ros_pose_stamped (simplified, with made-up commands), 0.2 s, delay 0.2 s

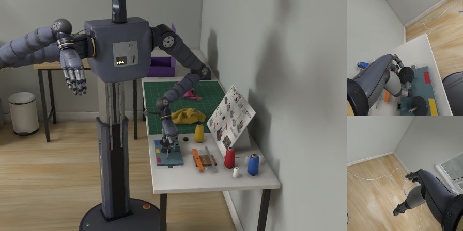R 439 -321 1359, 0 0 -100, 100 0 0, 96, tips 15 -12 123, 21 106 124, 4 106 125, -13 107 122, -28 104 102. L 227 175 873, 0 -1 -100, -100 4 0, 31, tips 16 -16 109, 17 -79 108, 6 -45 64, -10 -43 57, -22 -42 52. Base. Camera 1841 -687 1903, -79 44 -42, 47 88 2
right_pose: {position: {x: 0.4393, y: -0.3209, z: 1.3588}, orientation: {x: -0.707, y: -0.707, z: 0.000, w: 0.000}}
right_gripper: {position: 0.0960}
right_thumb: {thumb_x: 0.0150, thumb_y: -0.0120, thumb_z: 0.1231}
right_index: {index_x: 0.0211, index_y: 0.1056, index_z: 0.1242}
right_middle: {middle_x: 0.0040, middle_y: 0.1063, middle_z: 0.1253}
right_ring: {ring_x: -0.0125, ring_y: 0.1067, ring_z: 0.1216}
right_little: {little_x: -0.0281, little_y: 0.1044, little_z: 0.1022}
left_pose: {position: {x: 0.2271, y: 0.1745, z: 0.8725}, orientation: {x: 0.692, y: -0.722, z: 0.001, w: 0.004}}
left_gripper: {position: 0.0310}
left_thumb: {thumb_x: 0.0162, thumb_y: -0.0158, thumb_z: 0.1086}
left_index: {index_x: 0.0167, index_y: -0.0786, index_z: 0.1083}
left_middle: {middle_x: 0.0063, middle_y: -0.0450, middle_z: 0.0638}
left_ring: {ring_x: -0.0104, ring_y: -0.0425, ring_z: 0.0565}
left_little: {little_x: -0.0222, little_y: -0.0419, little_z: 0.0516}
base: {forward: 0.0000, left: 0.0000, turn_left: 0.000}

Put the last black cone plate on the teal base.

right_pose: {position: {x: 0.4395, y: -0.3208, z: 1.3587}, orientation: {x: -0.707, y: -0.707, z: 0.000, w: 0.000}}
left_pose: {position: {x: 0.2280, y: 0.1738, z: 0.8544}, orientation: {x: 0.691, y: -0.722, z: 0.007, w: 0.013}}
left_gripper: {position: 0.0162}
left_thumb: {thumb_x: 0.0167, thumb_y: -0.0323, thumb_z: 0.1038}
left_index: {index_x: 0.0188, index_y: -0.0623, index_z: 0.1031}
left_middle: {middle_x: 0.0063, middle_y: -0.0445, middle_z: 0.0643}
left_ring: {ring_x: -0.0106, ring_y: -0.0427, ring_z: 0.0567}
left_little: {little_x: -0.0217, little_y: -0.0411, little_z: 0.0521}
base: {forward: -0.0001, left: 0.0000, turn_left: 0.000}
